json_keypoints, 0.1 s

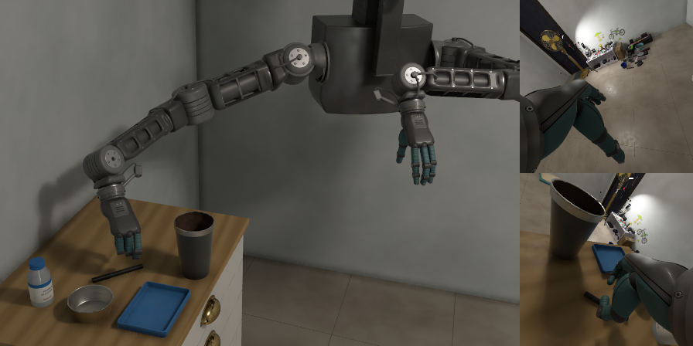R 480 -743 49, 0 -1 -100, 95 32 0, 13, tips 18 27 107, 17 67 108, 6 43 74, -10 40 66. L 456 -55 211, 0 0 -100, -100 0 0, 96, tips 15 12 123, 21 -106 124, 4 -106 125, -13 -107 122. Camera 1709 -709 871, -87 19 -45, 20 98 3
{"right": {"points": [480.2, -742.1, 169.3, 464.8, -748.7, 49.3, 496.0, -738.1, 49.3], "thumb": [17.6, 27.3, 106.6], "index": [17.4, 67.2, 107.5], "middle": [6.4, 43.4, 74.0], "ring": [-10.1, 40.1, 66.1]}, "left": {"points": [456.5, -55.2, 330.7, 398.4, -55.3, 210.7, 514.4, -55.2, 210.7], "thumb": [15.1, 12.0, 123.1], "index": [21.1, -105.7, 124.2], "middle": [4.0, -106.3, 125.3], "ring": [-12.5, -106.8, 121.6]}}

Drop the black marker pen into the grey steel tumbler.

{"right": {"points": [480.2, -742.1, 150.3, 465.0, -748.7, 30.3, 495.9, -738.2, 30.3], "thumb": [17.5, 26.8, 107.5], "index": [17.2, 66.6, 107.4], "middle": [6.4, 43.4, 73.7], "ring": [-10.0, 40.1, 65.8]}, "left": {"points": [456.5, -55.3, 311.7, 398.4, -55.3, 191.7, 514.4, -55.2, 191.7]}}
